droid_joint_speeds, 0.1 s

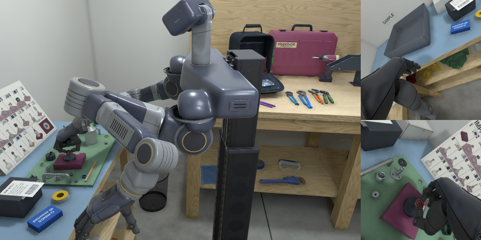R joints 42 66 -83 100 33 -80 48, 547 -157 64, 5 -13 -99, 100 9 4, 7, tips 17 31 106, 18 62 108, 6 43 68, -10 42 60, -21 40 54. L joints -1 110 84 125 -79 -104 -122, 296 407 182, 0 0 -100, -100 0 0, 96, tips 15 12 123, 21 -106 124, 4 -106 125, -13 -107 122, -28 -104 102. Torso joints 560. Base. Camera 180 924 699, -8 -90 -42, -100 9 1

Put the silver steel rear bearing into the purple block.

[-0.02, 0.03, 0.00, 0.02, -0.03, -0.04, 0.02, 0.95, 0.001, -0.006, 0.010, 0.000, 0.000, 0.000, 0.000, 0.000, 0.000, 0.000, 0.000, 0.000, 0.000, 0.000, 0.000, -0.01, 0.00, -0.01, -0.01, 0.00, 0.00, 0.01, 0.00, 0.000, 0.000, 0.000, 0.000, 0.000, 0.000, 0.000, 0.000, 0.000, 0.000, 0.000, 0.000, 0.000, 0.000, 0.000, 0.000, 0.000, 0.000, 0.00]
